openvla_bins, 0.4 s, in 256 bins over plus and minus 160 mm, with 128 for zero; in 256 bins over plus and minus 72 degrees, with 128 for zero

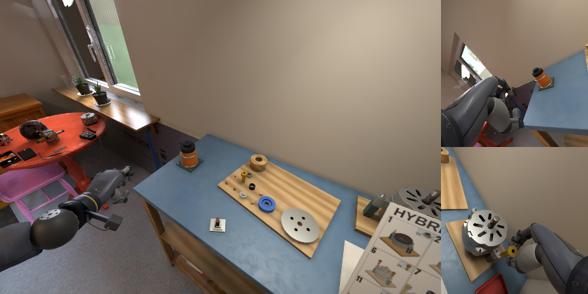R 697 163 455, 0 80 60, 9 -59 80, 19, tips 15 28 124, 23 63 126, 5 62 125, -10 43 56, -22 42 51. L -292 126 564, 6 31 95, -9 95 -31, 16, tips 17 -25 106, 17 -68 108, 6 -44 74, -10 -40 66, -22 -39 60. Base. Camera 618, 0 -80 -60

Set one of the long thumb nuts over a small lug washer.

129 134 141 127 125 131 12 127 128 128 128 128 128 128 128 128 128 128 128 128 128 128 128 128 128 128 128 128 42 128 128 128 128 128 128 128 128 128 128 128 128 128 128 128 128 128 128
